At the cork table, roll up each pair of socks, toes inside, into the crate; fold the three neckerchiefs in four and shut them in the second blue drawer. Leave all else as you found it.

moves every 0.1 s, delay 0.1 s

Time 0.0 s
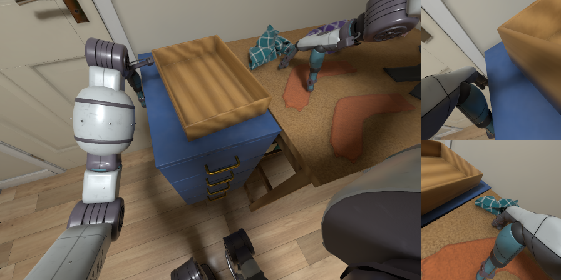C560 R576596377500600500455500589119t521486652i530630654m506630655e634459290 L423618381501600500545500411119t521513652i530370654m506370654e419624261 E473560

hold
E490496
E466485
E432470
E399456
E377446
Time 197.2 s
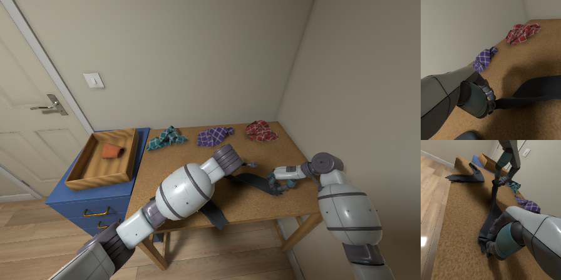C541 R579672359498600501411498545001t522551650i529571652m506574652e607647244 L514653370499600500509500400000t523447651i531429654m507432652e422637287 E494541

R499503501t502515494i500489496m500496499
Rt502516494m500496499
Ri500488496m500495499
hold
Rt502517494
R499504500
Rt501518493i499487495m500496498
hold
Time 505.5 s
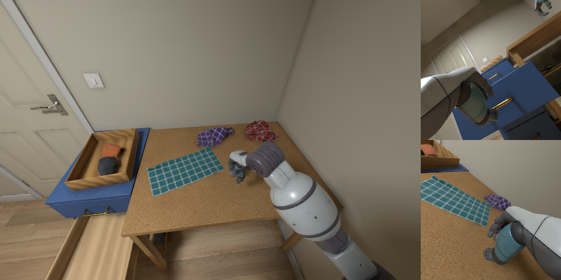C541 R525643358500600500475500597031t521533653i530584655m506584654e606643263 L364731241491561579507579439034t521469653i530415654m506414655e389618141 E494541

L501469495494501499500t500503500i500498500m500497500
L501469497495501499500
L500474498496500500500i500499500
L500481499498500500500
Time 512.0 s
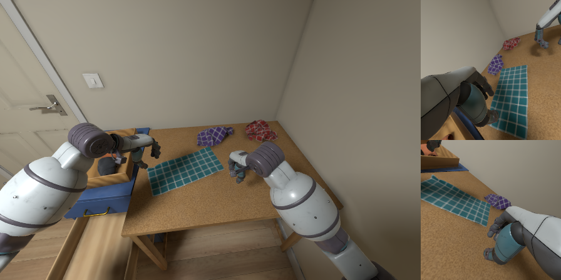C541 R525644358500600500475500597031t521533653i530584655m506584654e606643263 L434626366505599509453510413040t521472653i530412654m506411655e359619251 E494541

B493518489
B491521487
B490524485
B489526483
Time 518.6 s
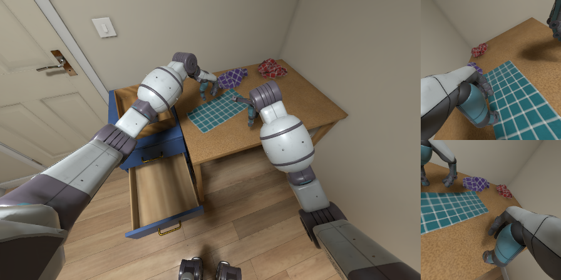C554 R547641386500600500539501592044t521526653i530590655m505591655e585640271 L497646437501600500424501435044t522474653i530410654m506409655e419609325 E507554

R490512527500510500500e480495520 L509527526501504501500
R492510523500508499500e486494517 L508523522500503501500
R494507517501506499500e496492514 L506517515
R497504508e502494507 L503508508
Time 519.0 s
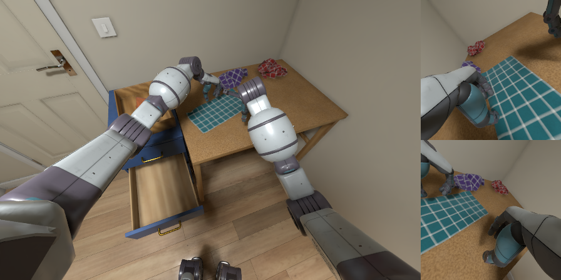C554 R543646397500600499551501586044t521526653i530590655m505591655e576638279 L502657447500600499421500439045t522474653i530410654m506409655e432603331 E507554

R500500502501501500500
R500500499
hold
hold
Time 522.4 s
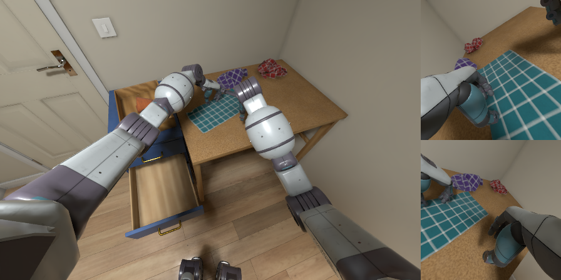C554 R542647399500600500554500584044t521526653i530590655m505591655e577636281 L503667449500600501420501439041t522473653i530412654m506411654e437604332 E507554

Lt502479495i500515497m500507498
Lt501484495i500513497m500507498
Lt501489497i500510498m500506499
L499503499t500495499m500505500
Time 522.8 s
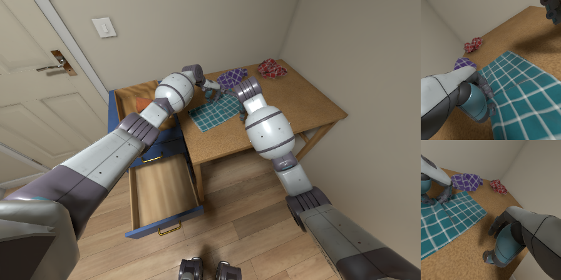C554 R542647399500600500554500584044t521526653i530590655m505591655e577636281 L503667449500600501420501439009t523452648i530426651m506418652e437604332 E507554

Lt499500501i500501500
Lt499504502i500499501m500503501
L499504500t499506503i500498502m500501501
Lt499507503i500497502
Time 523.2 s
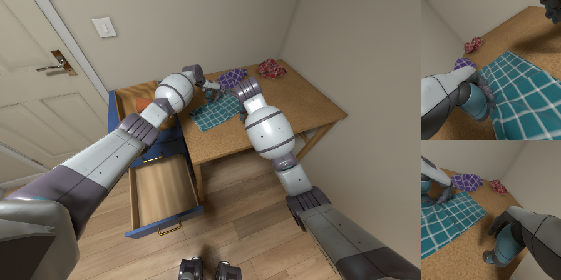C554 R542647400500600500554500584044t521526653i530590655m505591655e577636281 L503667449500600501420501440004t523450649i530429651m506422652e437604332 E507554

L499505499t499507502i500496502m500500501
Lt499505502i500496502
L499505500t499506502i500495502
Li500494502m500499501
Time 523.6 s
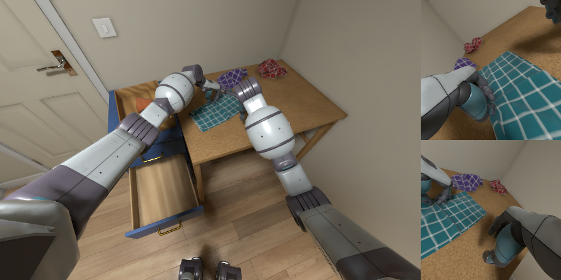C554 R542647400500600500554500584044t521526653i530590655m505591655e577636282 L503667449500600501420501440009t522455651i530429652m506422653e437604332 E507554

L499505500
Lt500499500i500498501m501500500
Lt500495499i500501500m500502500
L499504500t501491498i500504499m500503499
Lt501484495i500509497m500506498
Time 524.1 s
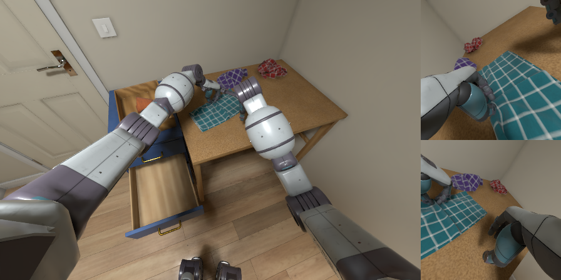C554 R542647400500600500554500584044t521526653i530590655m505591655e577637282 L503667449500600501420501440009t522455651i530428653m506422654e437603332 E507554

Lt501484494i500510497m500506498
Lt501486494i500510497m500506498
L499504499t501486495
Lt501485495i499510497m500505499
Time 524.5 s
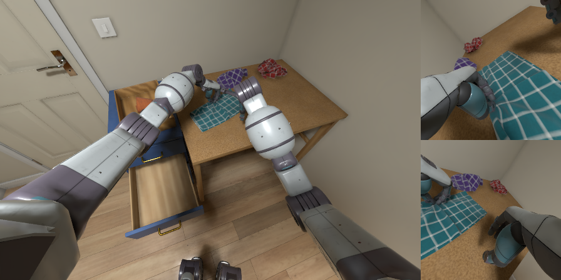C554 R542647399500600500554500584044t521526653i530590655m505591655e577636281 L503667449500600501420501440000t523449650i530430652m506426652e437603332 E507554

Lt501485494i499511496
Lt501484494i499512496m500503500
Li500513496m500503500
hold
Lt501483493i500513495
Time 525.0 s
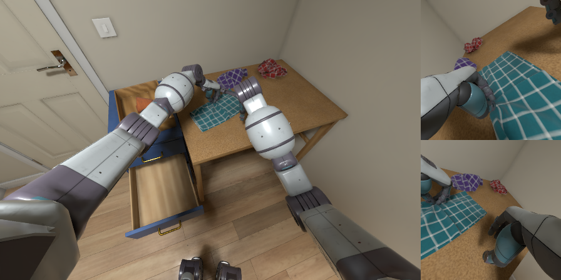C554 R542647400500600500554500584044t521526653i530590655m505591655e577636282 L503667449500600501420501440000t523448651i530431653m506432652e437604332 E507554

Lt502482493i499514495m501503499
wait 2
L500502500
L500499500
L500494500499499500500t502481492i500515494m500503499
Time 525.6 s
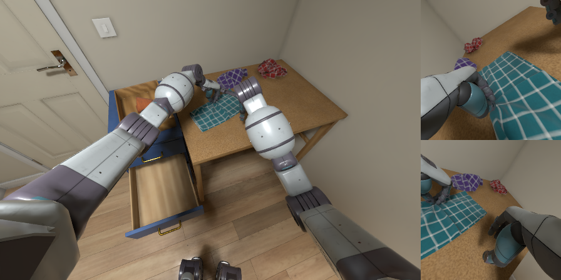C554 R542647400500600500554500584044t521526653i530590655m505591655e577636282 L503667449500600501420501440000t522448651i529431654m507433652e437604332 E507554

L499489500499499500500
L500486500
L501487499
L501488498
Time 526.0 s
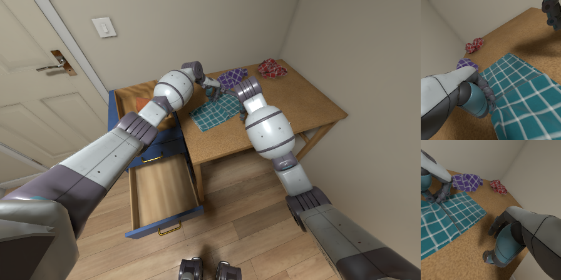C554 R542647399500600500554500584044t521526653i530590655m505591655e577636281 L503663449500600500421500439000t522447651i530431654m506434652e436603332 E507554

L501488498
L502487498
L503488497
L503488496
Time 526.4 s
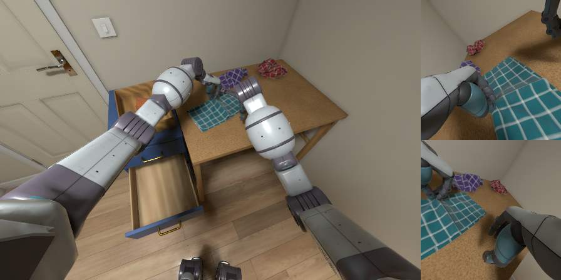C554 R542647399500600500554500584044t521526653i530590655m505591655e577636281 L503658448500600500421500439000t522447651i530431654m506434652e434603332 E507554

L503489496
L502491497
L502493498
hold
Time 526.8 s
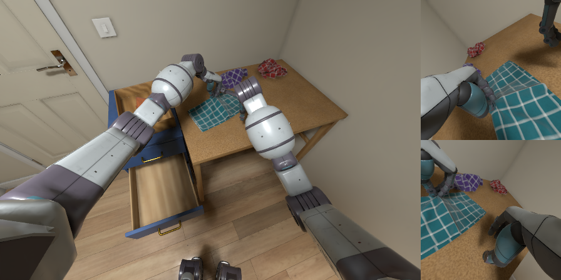C554 R542647399500600500554500584044t521526653i530590655m505591655e577636281 L504653447500600500421500439000t522447651i530431654m506434652e433603332 E507554

hold
hold
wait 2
L500500499
hold
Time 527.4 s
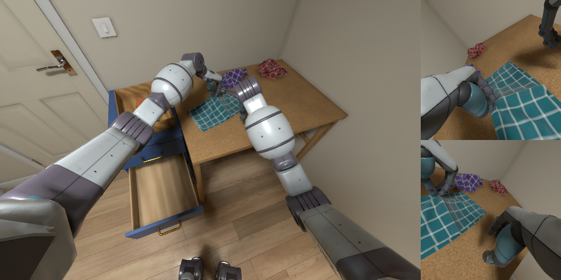C554 R542647399500600500554500584044t521526653i530590655m505591655e577636281 L504652446500600500421500439000t522447651i530431654m506434652e433603332 E507554

hold
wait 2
R498502501500502500500t500498500i500501500m500501500e501498503 L499500500500502500500
R496504503500504500500e500496506 L499499500500504500500
R494506506500507500500t500497500i500503500m500503500e494496508 L499497501500505500500
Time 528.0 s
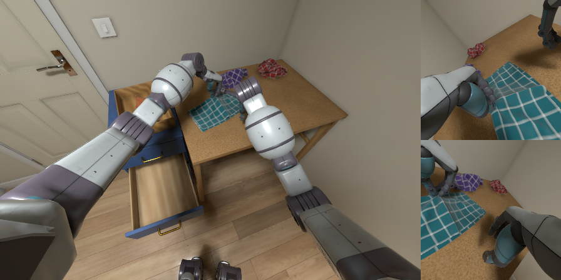C554 R542647400500600500554500584044t521526653i530591655m505591655e577636282 L504652446500600500420500440000t522447651i530431654m506434652e432603332 E507554

R492507508500508500500t500499500i500501500m500501500 L500497501500506500500
R490508509500508500500t500496500i500503500m500503500 L499497501500507500500
R489510510500508500500t500499500i500501500m500501500 L499497501500508500500
R489510511500509500500t501496500i500504500m500504500 L499496501500507500500
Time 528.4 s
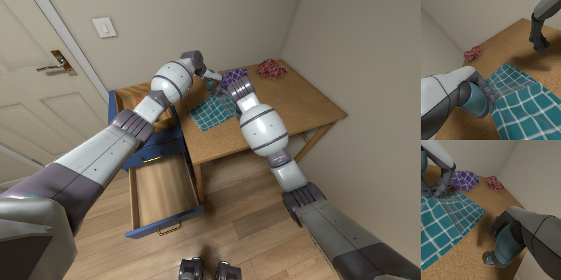C554 R539650402500600500563500578049t521523653i530593655m505593655e573635285 L504651446500600500416500447000t522447651i530431654m506434652e433601333 E507554

R490510511500509499500t501499500i500501500m500501500 L500496501499507500500
R489511512500509499500t500496500i500504500m500504500 L500499500499507500500
R488511513500508500500t500499500i500501500m501500500 L500497501500507500500
R488512513500508500500t500496500i500504500m500504500 L500498501500507500500
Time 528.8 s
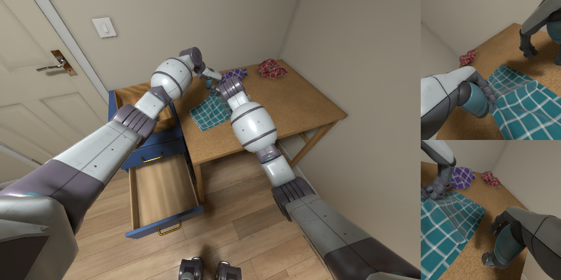C554 R535654407500600500572500569055t521521653i530596655m505596655e564634289 L504650447500600500410500456000t522447651i530431654m506434652e435597335 E507554

R488512513500508500500t500499500i500501500m500501500 L499498501500506500500
R488513515501509500500t500496500i500504500m500504500 L499499500500505500500
R487514516501508500500t500499500i500501500m500501500 L499499500500504500500
R489512514500507499500t500496500i500504500m500504500 L500498501500504500500
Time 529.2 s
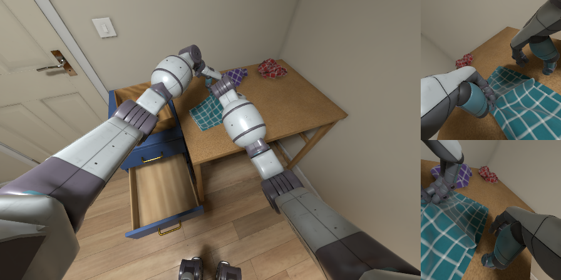C554 R530659413499600499580501560060t521518653i530599655m506599655e556631294 L504649447500600500407500464000t522447651i531431654m506434652e437595337 E507554

R492508510500505499500t500496500
hold
R499502501
hold
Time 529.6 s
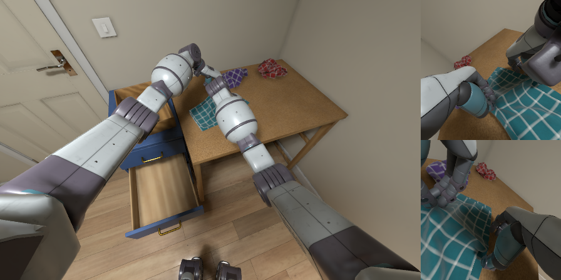C555 R527663417500600499584500554068t521514653i530602655m506602655e550628298 L504649447500600500406500467000t522447651i531431654m506434652e438593337 E507554

hold
hold
hold
R500501500
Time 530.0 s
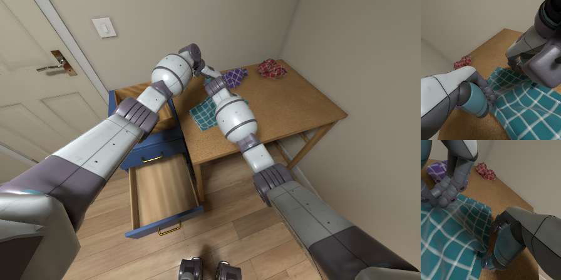C554 R526663417500600500584500554069t521513653i530602655m506602655e550628298 L504648447500600500406500467000t522447651i531431654m506434652e438593338 E507554

R501503500
R501506500
R501507501
R501507501
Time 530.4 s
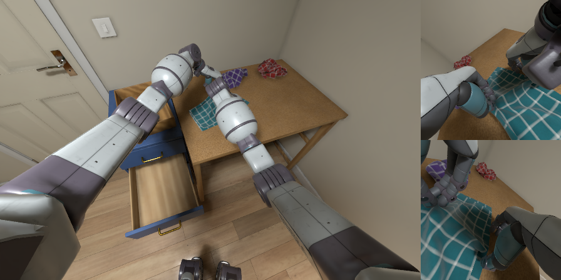C554 R527664417500600500584500554069t521513653i530602655m506602655e550628298 L504648447500600500406500467000t522447651i531431654m506434652e438593338 E507554

R501506501501500501500
R500505500
R500504500
hold
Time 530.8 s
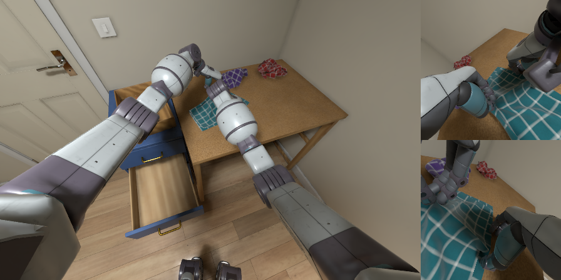C554 R527666418499600500584500554069t521513653i530602655m506602655e550629297 L504649447500600500406500467000t522447651i531431654m506434652e438593337 E507554

hold
hold
hold
R500501500
R500503500
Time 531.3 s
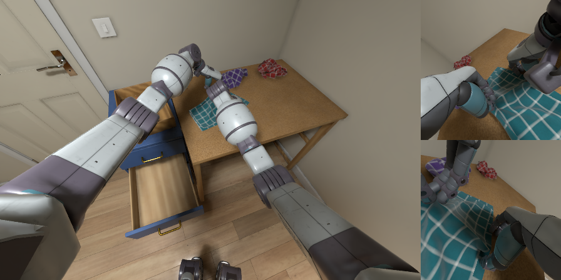C554 R527667418499600500584500554069t521513653i530602655m506602655e550629297 L504648447500600500406500467000t522447651i531431654m506434652e438593337 E507554

R500503500
R500504500i500501500
Rm500501500
hold
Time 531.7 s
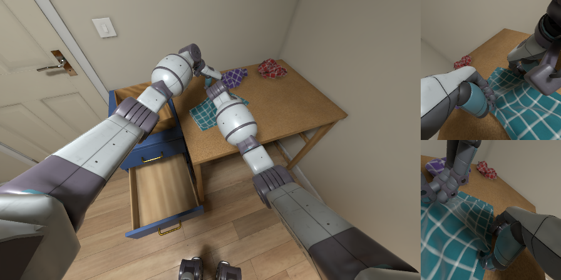C554 R527667418500600501584500554069t521513653i530602655m505602655e549629297 L504648447500600500406500467000t522447651i531431654m506434652e438593338 E507554

hold
hold
Ri500501500
Rm501501500
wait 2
Ri500499500
R501503500t501506500i500496500m500498500
Rt501512499i500492499m500496499
Rt501517498i500489499m500494499
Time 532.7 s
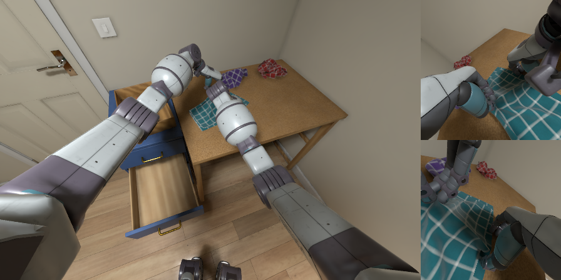C554 R527667418500600501584500554067t521514653i530601654m506603654e549629297 L504648447500600500406500467000t522447651i531431654m506434652e438593338 E507554

Rt502525497i500485499m500491499
Rt501520497m500492499
Ri500489499m500492499
R499503499t500502500m500493500 L500500500
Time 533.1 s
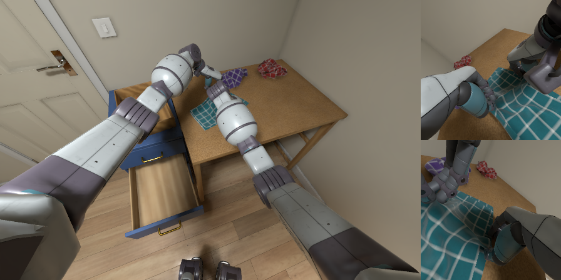C554 R527668418499600501584500554033t523537651i530588654m506593653e549629297 L504648447500600500406500467000t522447651i531431654m506434652e438593338 E507554

Rt499497502i500497500
Rt499495502
Rt499495502m499499501
Rm499499501
R499504500t500496501i500499501
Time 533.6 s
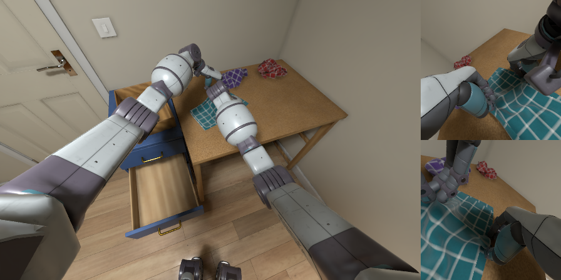C554 R527668418500600501584500554031t522536652i530586654m506588654e550629297 L504648447500600500406500467000t522447651i531431654m506434652e438593338 E507554

Rt500493501i500502501m500502501
R499504499t500489501i500506501m500505500
Rt499490501i500507500m500505500
R500504500t499491500i500508500m500505500
R501503500t499491500i500507500m500502500
